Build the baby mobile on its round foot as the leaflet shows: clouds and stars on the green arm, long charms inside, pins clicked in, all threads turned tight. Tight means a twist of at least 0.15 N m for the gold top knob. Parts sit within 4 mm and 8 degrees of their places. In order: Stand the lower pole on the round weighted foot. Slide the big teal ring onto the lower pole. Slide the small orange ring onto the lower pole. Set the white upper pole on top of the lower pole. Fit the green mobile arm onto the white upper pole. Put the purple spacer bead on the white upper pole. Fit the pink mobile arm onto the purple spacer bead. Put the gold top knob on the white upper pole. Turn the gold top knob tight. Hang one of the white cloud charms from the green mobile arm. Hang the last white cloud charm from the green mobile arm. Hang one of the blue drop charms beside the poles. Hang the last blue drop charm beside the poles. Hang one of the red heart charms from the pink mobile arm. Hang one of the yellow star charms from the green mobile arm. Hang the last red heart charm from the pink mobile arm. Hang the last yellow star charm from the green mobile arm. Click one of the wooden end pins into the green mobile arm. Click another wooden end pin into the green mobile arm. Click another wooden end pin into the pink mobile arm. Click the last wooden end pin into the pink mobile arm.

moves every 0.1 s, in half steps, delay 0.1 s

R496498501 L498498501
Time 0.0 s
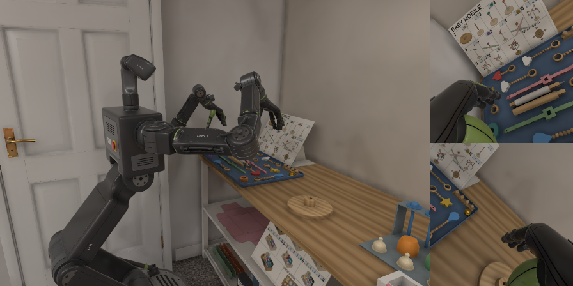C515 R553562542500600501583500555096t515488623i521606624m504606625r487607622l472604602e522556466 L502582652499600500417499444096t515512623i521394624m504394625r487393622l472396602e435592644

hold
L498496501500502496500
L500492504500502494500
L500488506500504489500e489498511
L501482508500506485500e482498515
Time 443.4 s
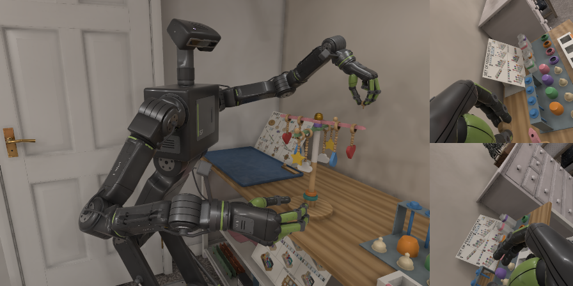C515 R541568384584500554554508416030t515524625i524569626m506569625r490540566l478539559e426594417 L625530492513599502433507574008t515463623i523442624m506438625r490457556l478458551e576520572

L499558496e504516494
L498532505502500499500
Lt499482493m500513494
hold
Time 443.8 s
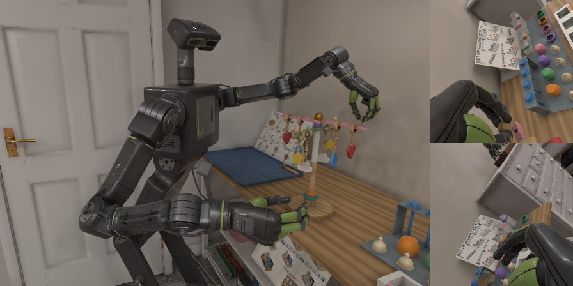C515 R541568385584500555554508416030t515524625i524569626m506569625r490540566l478539559e426594417 L625541491514598513431500573008t515463623i523442624m506438625r490457556l478458551e577522568

hold
hold
hold
L498496505
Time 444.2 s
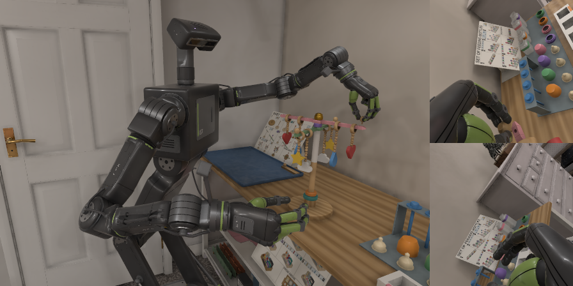C515 R541568384584500554554508416030t515524625i524569626m506569625r490540566l478539559e426594417 L625541490514598513431500573008t514464623i523442624m506439625r490457556l478458551e577522568

L498496507
hold
hold
L497500503498500501500
L495502504488500503500t502481493
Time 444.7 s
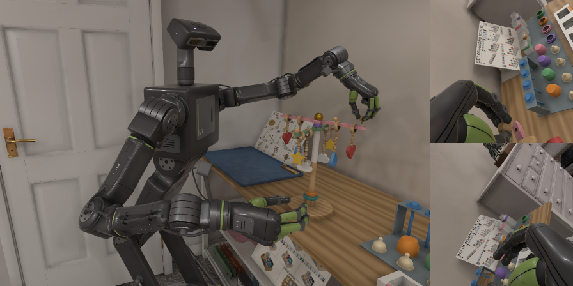C515 R541568384584500554554508416030t515524625i524569626m506569625r490540566l478539559e426594417 L625541491514598513431500573008t514464623i523442624m506439625r490457556l478458551e577522568

L494502507479500506500
L494500507483500505500
hold
L499498503
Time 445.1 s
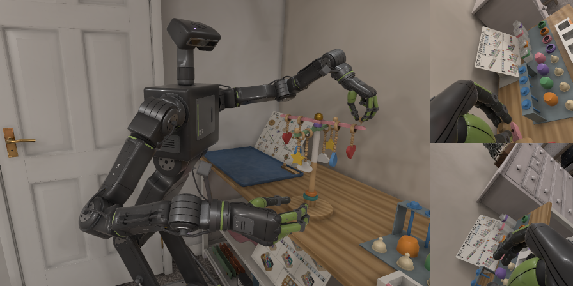C515 R541568384584500555554508416030t515524625i524569626m506569625r490540566l478539559e426594417 L624541491511599502431506572008t515463623i523442624m506439625r490457556l478458551e577525573

hold
hold
hold
L499500503
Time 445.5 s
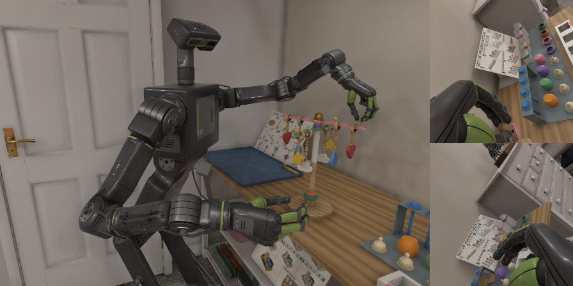C515 R541568384584500554554508416030t515524625i524569626m506569625r490540566l478539559e426594417 L624541491511599502431506572008t515463623i523442624m506439625r490457556l478458551e577526573

hold
L497500503
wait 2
L500498504
hold
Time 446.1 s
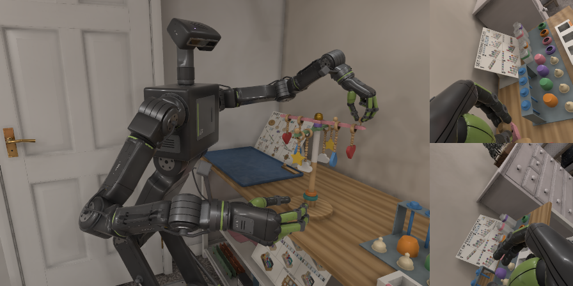C515 R541568384584500554554508416030t515524625i524569626m506569625r490540566l478539559e426594417 L624542491511599502431506572008t515463623i523442624m506439625r490457556l478458551e577526573

L500496504
hold
hold
hold
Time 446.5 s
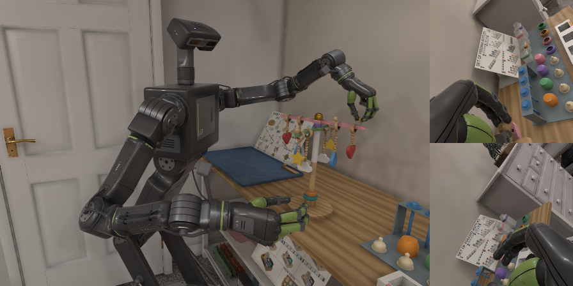C515 R541568384584500554554508416030t515524625i524569626m506569625r490540566l478539559e426594417 L624542491511599502431506572008t515463623i523442624m506439625r490457556l478458551e577526573

L501500502
L501504502
L501506504
L501504504
hold
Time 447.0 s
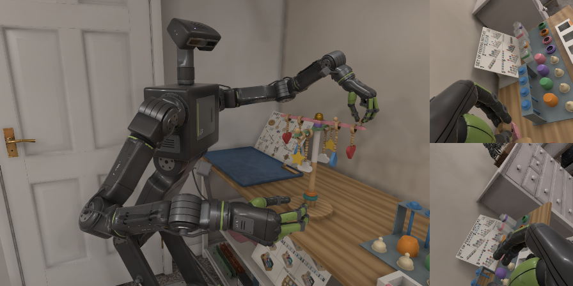C515 R541568384584500554554508416030t515524625i524569626m506569625r490540566l478539559e426594417 L625543491511599502431506572008t515463623i523442624m506439625r490457556l478458551e577526573

L499500503
hold
hold
hold
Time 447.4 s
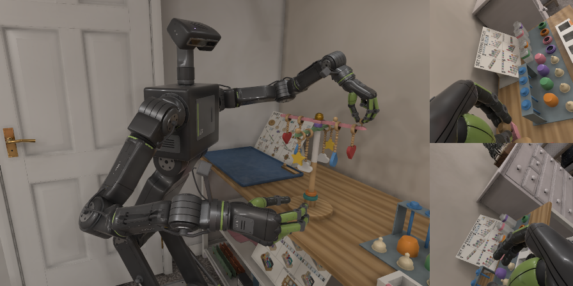C515 R541568384584500554554508416030t515524625i524569626m506569625r490540566l478539559e426594417 L625543491511599502431506572008t515464623i523442624m506439625r490457556l478458551e577526573

hold
L505504496505500507500
L513510490509500512500
L516512485510500509500
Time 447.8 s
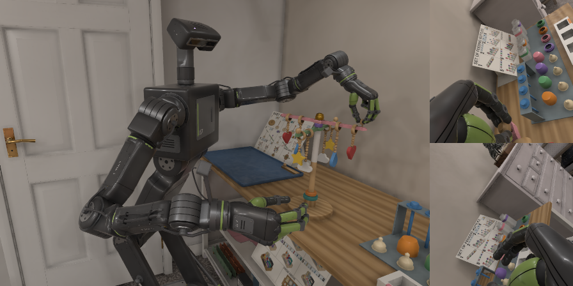C515 R541568384584500554554508416030t515524625i524569626m506569625r490540566l478539559e426594417 L626544490508600504431502572008t515463623i523442624m506439625r490457556l478458551e577526571

L514510486509500507500
L512510487507500508500
L511510489507500506500
L507506495
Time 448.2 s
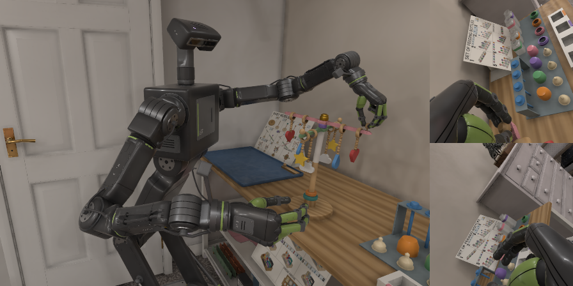C515 R541568384584500554554508416030t515524625i524569626m506569625r490540566l478539559e426594417 L629546487501599511431493572008t515463623i523442624m506439625r490457556l478458551e577524562

hold
L500500504500500500500t503481492m500514493
hold
hold
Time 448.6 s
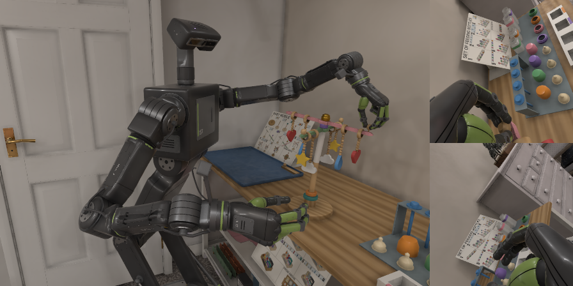C515 R541568384584500554554508416030t515524625i524569626m506569625r490540566l478539559e426594417 L630547486500599512431492572008t515464623i523442624m506439624r490457556l478458551e577524559

hold
hold
hold
hold
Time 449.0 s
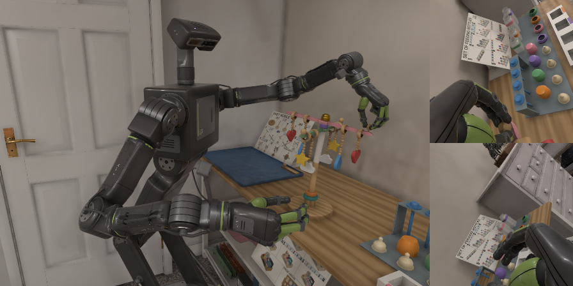C515 R541568384584500554554508416030t515524625i524569626m506569625r490540566l478539559e426594417 L630547486500599512431492572008t516464623i523442624m507439624r490457556l478458551e577524559

hold
hold
L501504502499500503500
L503508501498500507500
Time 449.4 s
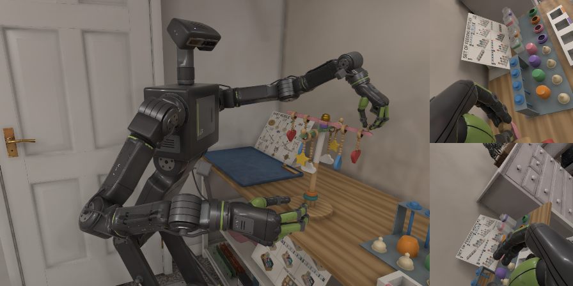C515 R541568384584500554554508416030t515524625i524569626m506569625r490540566l478539559e426594417 L630547486500599512431492572008t516464623i523442624m507439624r490457556l478458551e577524559

L504512500499498509500
L503512501499498509500
L501510502500500506500
hold
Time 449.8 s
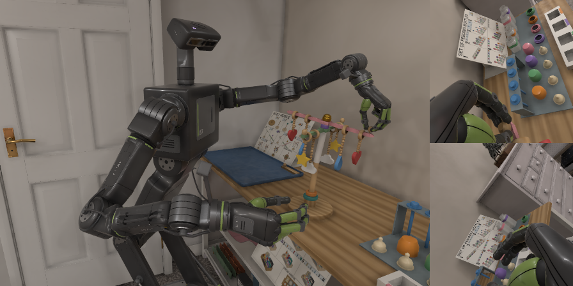C515 R541568384584500554554508416030t515524625i524569626m506569625r490540566l478539559e426594417 L631549485494599511431488572008t516464623i523442624m507439624r490457556l478458551e577524557

hold
hold
hold
hold
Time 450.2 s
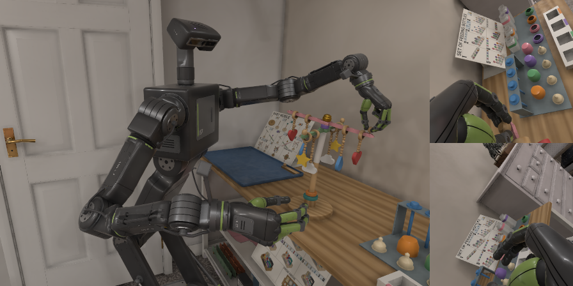C515 R541568384584500554554508416030t515524625i524569626m506569625r490540566l478539559e426594417 L631549485494599511432488572008t516464623i523442624m507439624r490457556l478458551e577524556

hold
L500508504
L500512504499498503500
L500516504498498505500
L500518504498500507500
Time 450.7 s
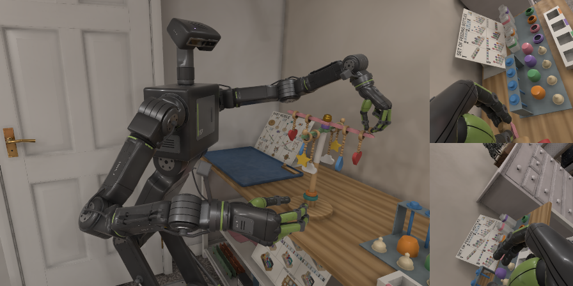C515 R541568384584500554554508416030t515524625i524569626m506569625r490540566l478539559e426594417 L631549485494599511431488572008t516464623i523442624m507439624r490457556l478458551e577525556

L500520504501500508500
L500522506501498508500
hold
hold
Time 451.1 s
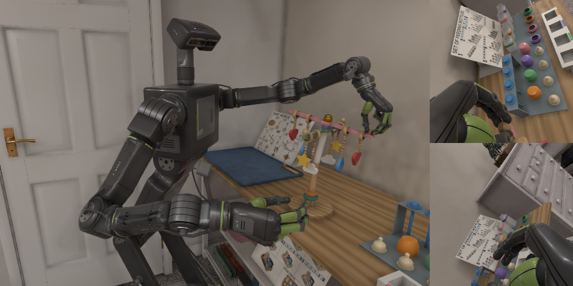C515 R541568384584500554554508416030t515524625i524569626m506569625r490540566l478539559e426594417 L631551485489599509432486572008t516464623i523442624m507439624r490457556l478458551e577526555

hold
L492500512500500494500
L487490516499500486500
L484486519498500484500
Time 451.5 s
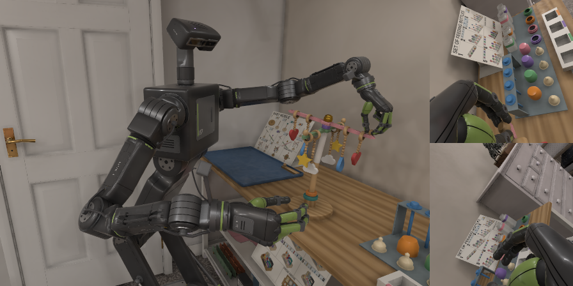C515 R541568384584500554554508416030t515524625i524569626m506569625r490540566l478539559e426594417 L631551485491599509431487572008t516464623i523442624m507439624r490457556l478458551e577526556

L482484520496500484500e500498543
L482484520497500486500t501480492i499507498m499513494
L480484521496500489500
L481486518494500491500
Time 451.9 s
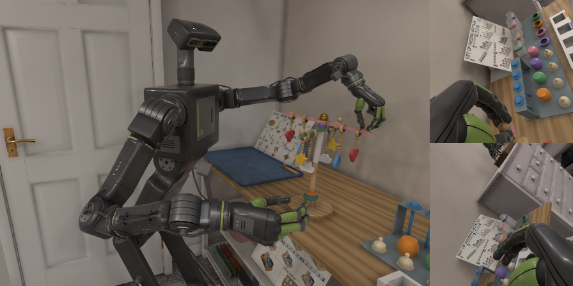C515 R541568384584500555554508416030t515524625i524569626m506569625r490540566l478539559e426594417 L628548488503600507430497572008t516464623i523442624m507439624r490457556l478458551e577526566

L485486517495500493500
L486486514496500495500
L488486513494500496500
L491490510
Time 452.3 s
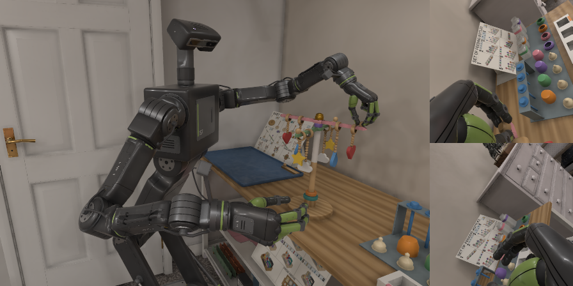C515 R541568384584500555554508416030t515524625i524569626m506569625r490540566l478539559e426594417 L625545491509600503430504572008t516464623i524442625m506439624r490457556l478458551e577526572

hold
hold
hold
hold
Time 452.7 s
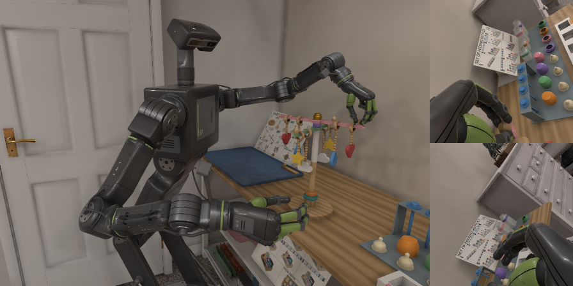C515 R541568384584500554554508416030t515524625i524569626m506569625r490540566l478539559e426594417 L624544492510600502430506572008t516464623i524442625m506439624r490457556l478458551e576527574

hold
L499496503
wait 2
L500496500t500485495i498506498m500510496
L500494500t500495499i499502500m500503499
L500494500t500501500i500499500m500499500
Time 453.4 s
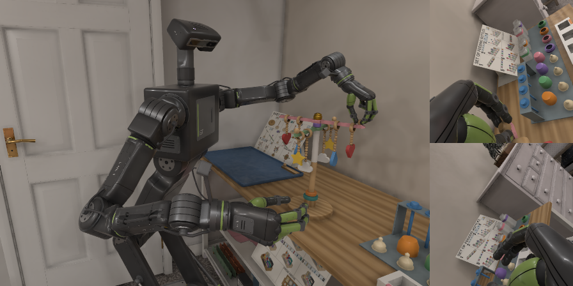C515 R541568384584500554554508416030t515524625i524569626m506569625r490540566l478539559e426594417 L624544492510600502430505572008t516464623i524442625m506439624r490457556l478458551e576527574

L503494501t500503500i501497500m500497500
Lt500503500i500495500m500496500
L501496502i500496500
Lt500504500i500496500m500499500r500501502l501502502
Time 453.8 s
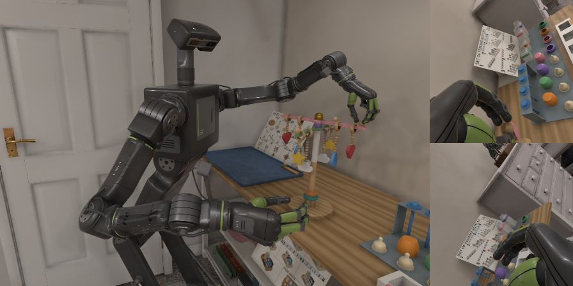C515 R541568384584500554554508416030t515524625i524569626m506569625r490540566l478539559e426594417 L625543491510600502430506572015t516467624i524439625m506436625r490457556l478458551e577526573

Lr500502506l501502506
Lt500503500i500498500r500501504
Lt500502501m500499501r500503504l500501503
Li500499501r500502504l500500502
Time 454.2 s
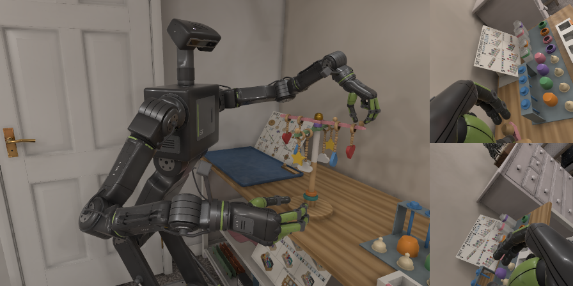C515 R541568384584500554554508416030t515524625i524569626m506569625r490540566l478539559e426594417 L625543491510600502430506572021t515471624i524435625m506434625r490459561l479461556e577526573

Ll500500502
hold
Lr500499501l500500502
L497490503t500501500i500499500m500499500r500499501
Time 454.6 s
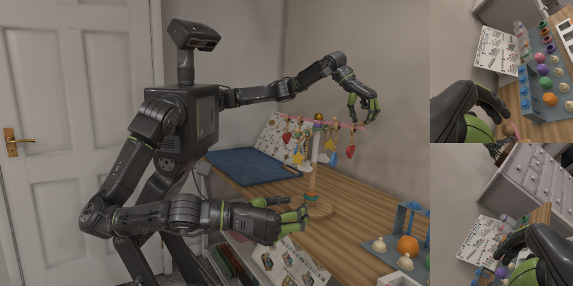C515 R541568384584500554554508416030t515524625i524569626m506569625r490540566l478539559e426594417 L625543491510600502430506572024t515472625i524434626m506433626r490461565l479461558e577526573

L496462501r500499501
L497432503496502500500r500500501
L494410511483506500500t500501500
L491402521467512502500
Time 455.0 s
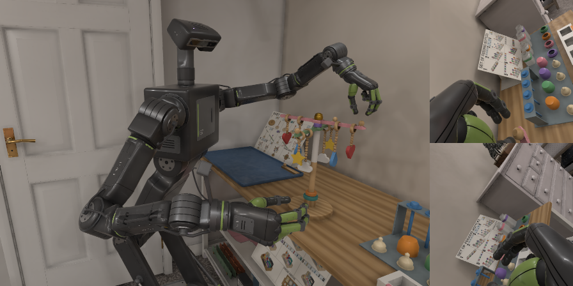C515 R541568384584500554554508416030t515524625i524569626m506569625r490540566l478539559e426594417 L625533491510600499431507572025t515473625i524433626m506432626r490460566l478461560e576523571

L491408532450518504500e493506552
L490422540439520504500e491532566
L492430550433520505500e488552569
L495438560431518505500
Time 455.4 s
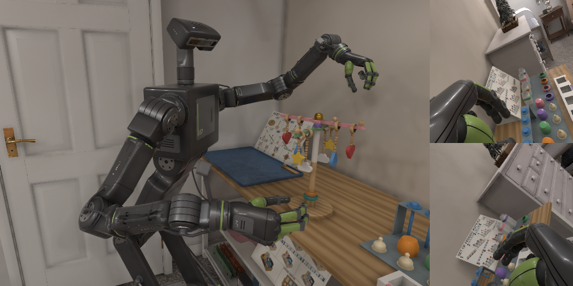C515 R541568384584500555554508416030t515524625i524569626m506569625r490540566l478539559e426594417 L623514496505592461440534573026t515474625i524433626m506432626r490460566l478461560e575524581

L499444574431514505500
L503454591431508505500
L508472613435502504500
L512492630441496504500
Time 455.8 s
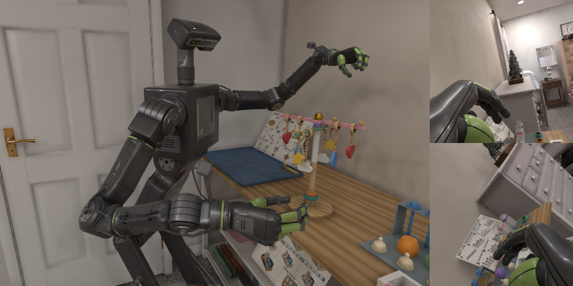C515 R541568384584500554554508416030t515524625i524569626m506569625r490540566l478539559e426594417 L623502512497561421444565552026t515474625i524433626m506432626r490460566l478461560e570538596

L516516633455492505500
L514536630467488504500e438556565
L513552622480486504500e434544562
L511562616490484502500e437536553
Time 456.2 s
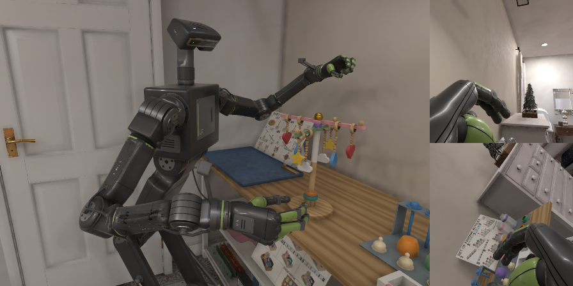C515 R541568385584500555554508416030t515524625i524569626m506569625r490540566l478539559e426594417 L626505540503534406440576525026t515474625i524433626m506432626r490460566l478461560e558553611

L509574610499484503500e440530545
L505580606505486502500e443522540
L503586600511486502500
L499590595519486503500
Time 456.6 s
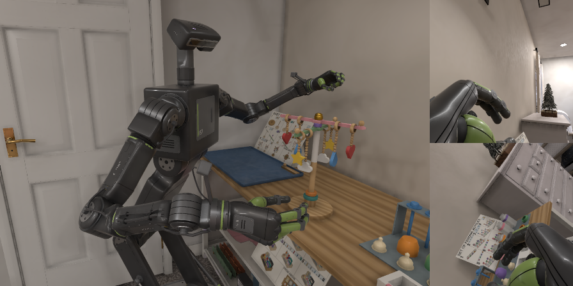C515 R541568385584500555554508416030t515524625i524569626m506569625r490540566l478539559e426594417 L629521564514533407437575517026t515474625i524433626m506432626r490460566l478461560e545560621

L495596590523488504500
L490596585527490502500
L485600583531490503500
L481602578536492505500e462504517
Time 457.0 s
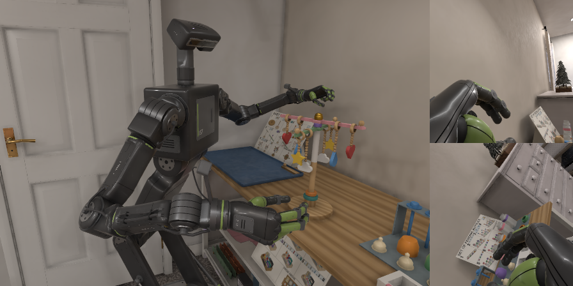C515 R541568385584500555554508416030t515524625i524569626m506569625r490540566l478539559e426594417 L628541584523549416434571523026t515474625i524433626m506432626r490460566l478461560e535563626

L476602576539494506500e463500516
L473602573543494505500e465502514
L469602570545494504500e464506512
L465600570545496506500e464504512
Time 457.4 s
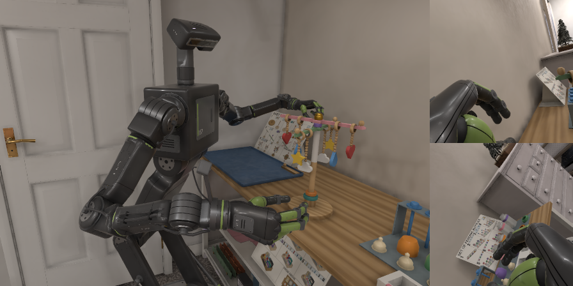C515 R541568385584500555554508416030t515524625i524569626m506569625r490540566l478539559e426594417 L623565601525571435430560539026t515474625i524433626m506432626r490460566l478461560e527565630

L462598567546498508500e464502512
L458598564549498509500e461504511
L454598563550500508500e459504510
L451596562552500507500
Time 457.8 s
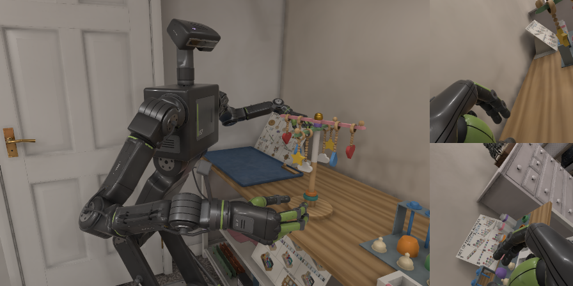C515 R541568385584500554554508416030t515524625i524569626m506569625r490540566l478539559e426594417 L615587617522591464426540555026t515474625i524433626m506432626r490460566l478461560e519566632

L449594561553500509500
L448594559551502510500
L452594553547502510500
L460594541540500508500e466506501
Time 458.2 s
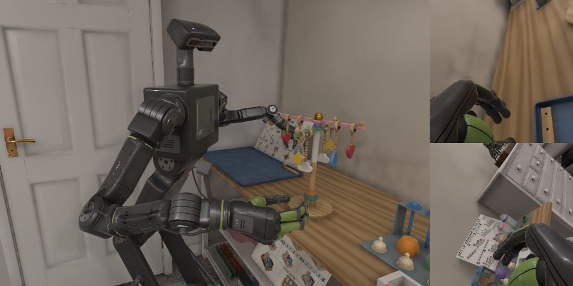C515 R541568385584500554554508416030t515524625i524569626m506569625r490540566l478539559e426594417 L604609632516599500425512566026t515474625i524433626m506432626r490460566l478461560e509568633

L477584524523500504500e481510497
L492566507
L500536500
L499508498
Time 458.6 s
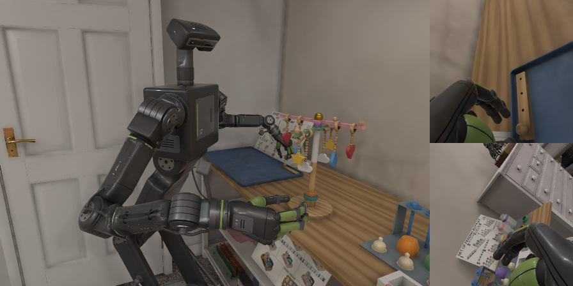C515 R541568385584500554554508416030t515524625i524569626m506569625r490540566l478539559e426594417 L599626637513598514425500566026t515474625i524433626m506432626r490460566l478461560e505570632

hold
hold
hold
hold
L501498497
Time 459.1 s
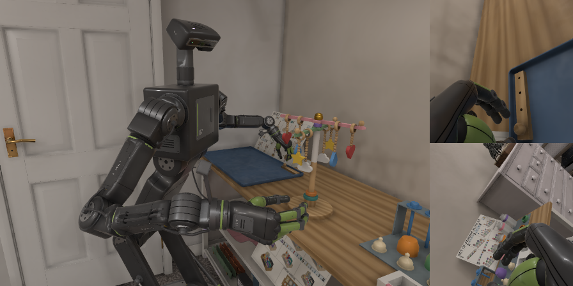C515 R541568385584500554554508416030t515524625i524569626m506569625r490540566l478539559e426594417 L599626637513598514425501566026t515474625i524433626m506432626r490460566l478461560e505571632

L502498495
hold
hold
L499500498
L499518498502500499500
